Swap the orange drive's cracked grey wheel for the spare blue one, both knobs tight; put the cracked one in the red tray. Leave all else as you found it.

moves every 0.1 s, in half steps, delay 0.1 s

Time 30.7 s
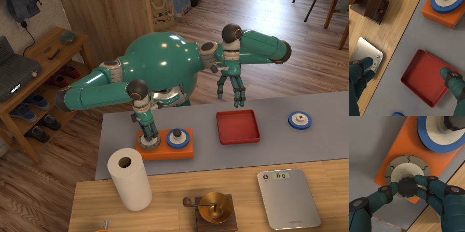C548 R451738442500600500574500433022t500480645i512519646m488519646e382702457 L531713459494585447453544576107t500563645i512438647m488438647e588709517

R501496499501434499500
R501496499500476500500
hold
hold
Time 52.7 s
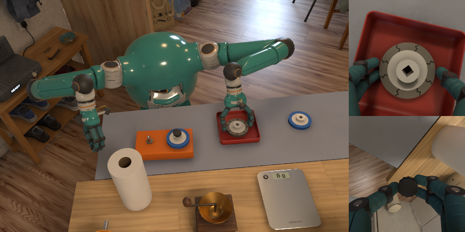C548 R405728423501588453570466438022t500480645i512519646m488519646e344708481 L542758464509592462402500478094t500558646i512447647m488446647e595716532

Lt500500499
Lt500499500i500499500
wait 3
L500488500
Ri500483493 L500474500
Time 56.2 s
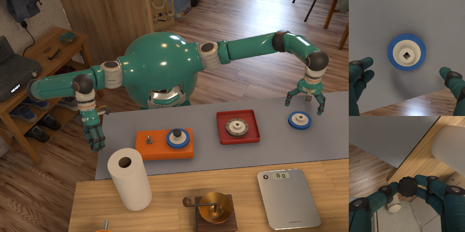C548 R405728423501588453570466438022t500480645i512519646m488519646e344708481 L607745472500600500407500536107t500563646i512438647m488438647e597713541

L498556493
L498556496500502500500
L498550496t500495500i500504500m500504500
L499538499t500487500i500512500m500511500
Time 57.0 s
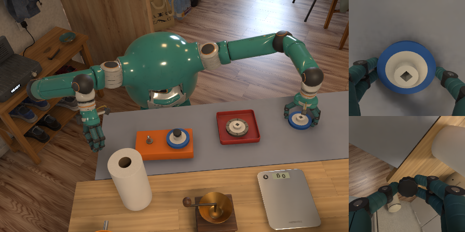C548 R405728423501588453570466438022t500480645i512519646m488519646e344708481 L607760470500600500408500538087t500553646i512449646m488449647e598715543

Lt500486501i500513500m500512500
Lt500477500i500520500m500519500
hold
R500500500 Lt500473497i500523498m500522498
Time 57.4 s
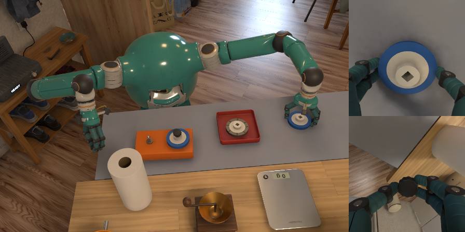C548 R405728423501588453570466438022t500480645i512519646m488519646e344708481 L607760470500600500408500538084t500553646i512451647m488452647e598715543

hold
Li500523498
hold
L500500500
L500488500
L500470500
L497446500
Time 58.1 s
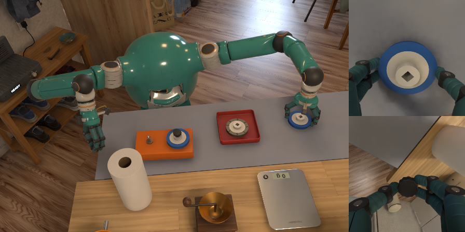C548 R405728423501588453570466438022t500480645i512519646m488519646e344708481 L607757470500600500408500538084t500553646i512452647m488452647e597715542

L493426499
L483414498
L473412494
L461426491e488474475
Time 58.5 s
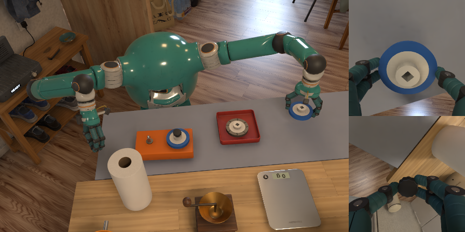C548 R405728423501588453570466438022t500480645i512519646m488519646e344708481 L604740470500600500408500538084t500553646i512452647m488452647e596713537

R500500500500500497500 L452440490500502500500e485462484
L442452489500504500500e484460491
R499500501500500500500 L425468487500506500500e485470486
L407482482500508500500
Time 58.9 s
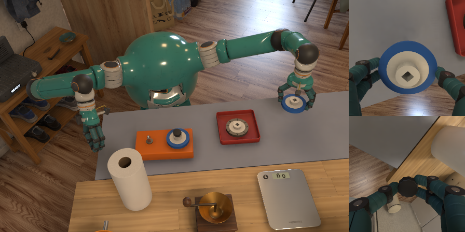C548 R405728423502588453570466438022t500480645i512519646m488519646e344708481 L591730467500600500409500541084t500553646i512452647m488452647e593705534

L397492481500508500500
L393496480501508501500
L392500481501508501500
L392500481499510501500e480484462
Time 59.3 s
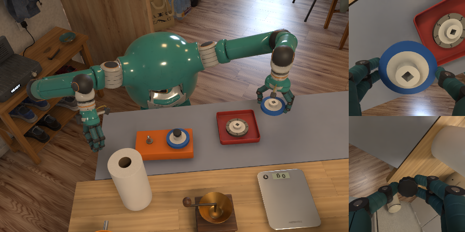C548 R405728423501588453570466438022t500480645i512519646m488519646e344708481 L569729463501600500411500546084t500553646i512452647m488452647e590703527

L392500481499510501500e476480461
L392500481500510503500e470478453
L392500481501510501500e464480448
L393498480500510500500e460480446
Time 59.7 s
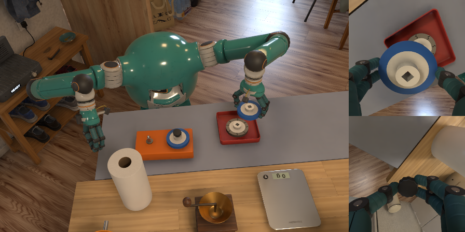C548 R405728423501588453570466438022t500480645i512519646m488519646e344708481 L545729459500600500415500553084t500553646i512452647m488452647e583698517

L393500480499508501500e456482445
L390498480499508501500e450482445
L392500481499510501500e443482444
L392498481501510501500e439482446
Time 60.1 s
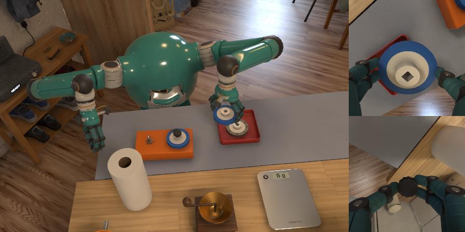C548 R405728423501588453570466438022t500480645i512519646m488519646e344708481 L522729455501600500419501558084t500553646i512452647m488452647e572694505

L393500480501508501500e433484446
L393500480499508501500e429486450
L395500481499510501500e423488453
L392498481499510501500e418488456
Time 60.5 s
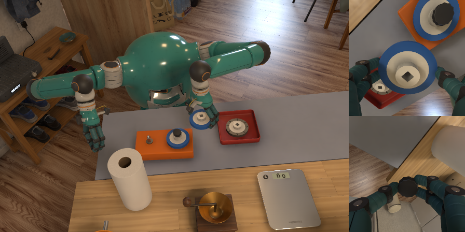C548 R405728423501588453570466438022t500480645i512519646m488519646e344708481 L499729451500600500423500564084t500553646i512452647m488452647e557691494

L392498481500510500500e412490459
L392500481500510500500e408494464
L393500480499510501500e406498469
L395502481499508501500e403500475
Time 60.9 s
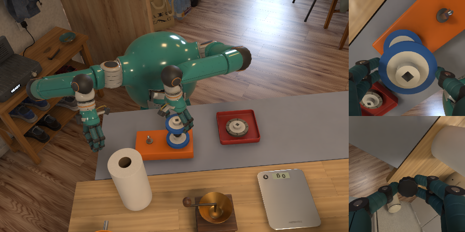C548 R405728423501588453570466438022t500480645i512519646m488519646e344708481 L476729447500600501428500569084t500553646i512452647m488452647e537690486

L397508481499506501500e400502481
R500500500 L406516484497506500500e410510485
L427524487e430516487
L450526492500502500500e453514492
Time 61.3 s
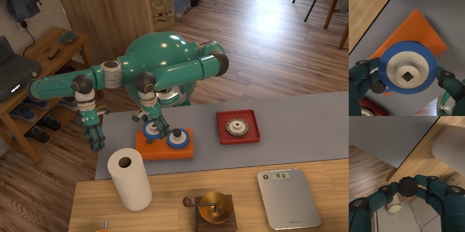C548 R405728423501588453570466438022t500480645i512519646m488519646e344708481 L456732443500600500431500572084t500553646i512452647m488452647e518692482

L473524494
L489516498
L497508500499500501500
hold
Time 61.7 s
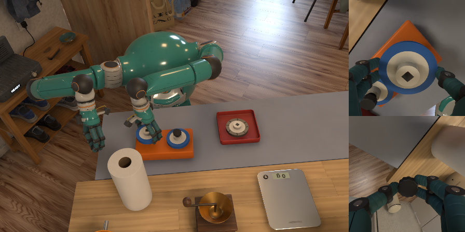C548 R405728423501588453570466438022t500480645i512519646m488519646e344708481 L452736443500600500431500572084t500553646i512452647m488452647e514693481

hold
hold
L500506500
L501514501
L501518501
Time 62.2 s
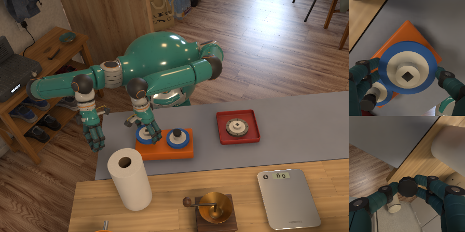C548 R405728423502588453570466438022t500480645i512519646m488519646e344708481 L452737443500600500431500572084t500553646i512452647m488452647e515694481

L500518500
L500516500
L500514500
L500512500
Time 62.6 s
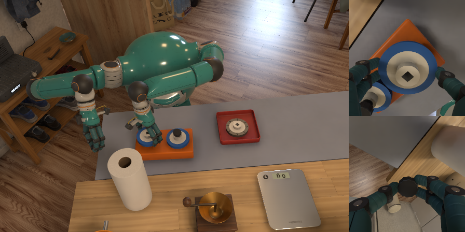C548 R405728423502588453570466438022t500480645i512519646m488519646e344708481 L453741443500600500431500572084t500553646i512452647m488452647e516695480

L500510500
L500510500
L500510500
L500512500
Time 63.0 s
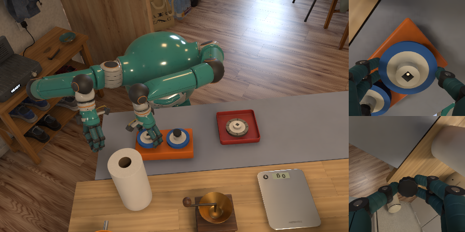C548 R405728423501588453570466438022t500480645i512519646m488519646e344708481 L453743443500600500431500572084t500553646i512452647m488452647e517696480

L500512500
L500512500
L500510500
L500510500
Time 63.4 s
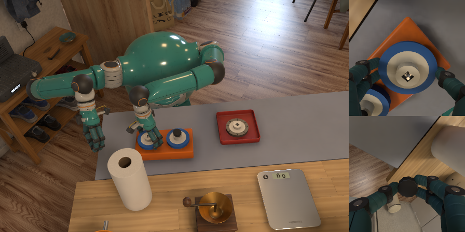C548 R405728423502588453570466438022t500480645i512519646m488519646e344708481 L453746443500600500431500572084t500553646i512452647m488452647e517698479

L500510500
L500512500
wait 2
L500506500t500484500i500514500m500513500
L499502499t500497500i500502500m500502500
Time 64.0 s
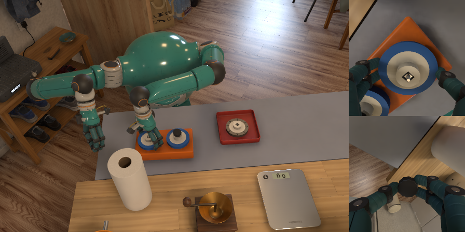C548 R405728423501588453570466438022t500480645i512519646m488519646e344708481 L453746443500600499431500572084t500553645i512452647m488452646e518698479

L499500499t500501500i500499500m500499500
Lt500502500i500497500m500497500
Lt500503500i500496500m500496500
Lt500504500i500494500m500493500
Lt500506500i500492500m500491500
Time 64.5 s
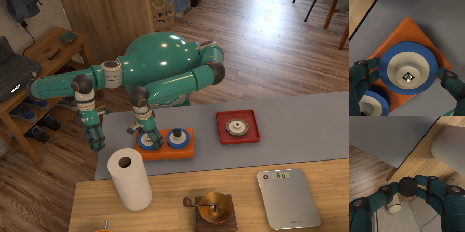C548 R405728423501588453570466438022t500480645i512519646m488519646e344708481 L452746442500600500431500572093t500558645i512447647m488447647e517698479

L500498500t500503500m500494500
L500486500
R503500500 L500472500m500499500
R514498505504500501500 L501452501
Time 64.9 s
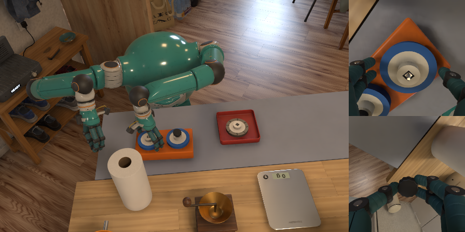C548 R405728423502588453570466438022t500480645i512519646m488519646e344708481 L452743442500600500431500572102t500561645i512442647m488442647e517697479

R530496512510498501500 L506438503499500499500
R552494521518498501500e541484462 L522436509496498499500
R570494527524498503500e558478450 L539444517493498499500
R585492532528496505500 L563456529490500499500t500499500
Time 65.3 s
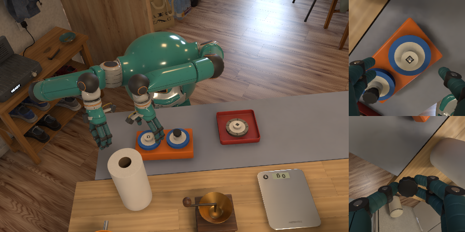C548 R415727427501593464571474435022t500480645i512519646m488519646e353705473 L457731444500600497430502572102t500561645i512442647m488441647e519691483

R592492534530496503500 L583466537487500496500
R593492535531496502500e583472455 L596474540486500498500
R590494535531494502500e581468466 L596474543486500498500
R586500534528496502500e575476472 L599476546484500496500e602482552
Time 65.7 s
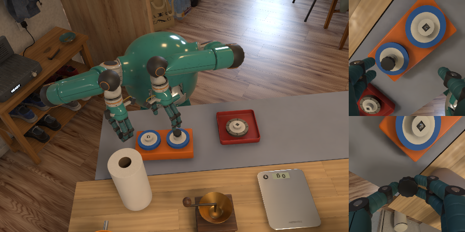C548 R435726435500599486574491434022t500480645i512519646m488519646e370699463 L476724452502599486431511571101t500560645i512442647m488441647e541685490

R579510533524496501500 L599478546484500496500e598486559
R565520527517498499500 L599476543484500496500e594494563
R550530519510498498500 L599476543484500496500
R532534513 L599476543484500496500
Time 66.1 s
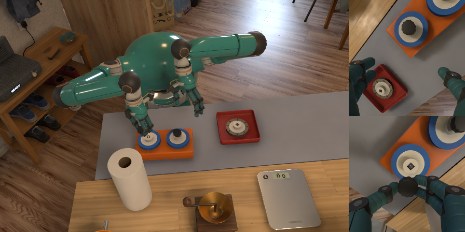C548 R448729441500600499575499434022t500480645i512519646m488519646e380698459 L495720461504597475431521569101t500560645i512442647m488441647e557684500

R519532509 L599478543486500495500
R507524504m500483493 L598476545486500495500e576518579
R503516500 L598476545484500496500e571522585
R500506500 L593478541486500498500
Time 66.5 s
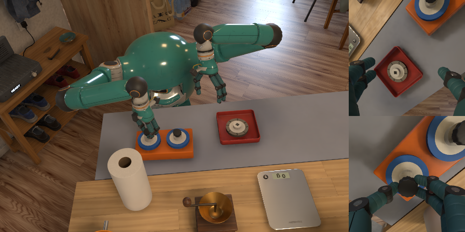C548 R452735442500600500576500435022t500480645i512519646m488519646e383701457 L516715470506593463432531566101t500560645i512442647m488441647e575687516

L586482537487500496500e553538566
L568486530490500496500e539534550
L546488521494500497500
R499500499501500501500 L523494510
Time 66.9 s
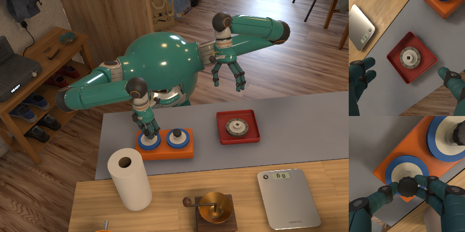C548 R452735442500600500576499435022t500480645i512519646m488519646e383701457 L534711477508588454433539563101t500560645i512442647m488441647e588695532

L507498501499498499500
L501500499
L500500500500500500500
hold
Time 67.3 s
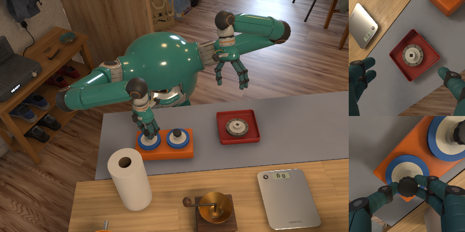C548 R451735442500600500576500435022t500480645i512519646m488519646e383701457 L535711478509588454432539562101t500560645i512442647m488441647e588696533

hold
R500502500
R499506501
R499510501
R500512500
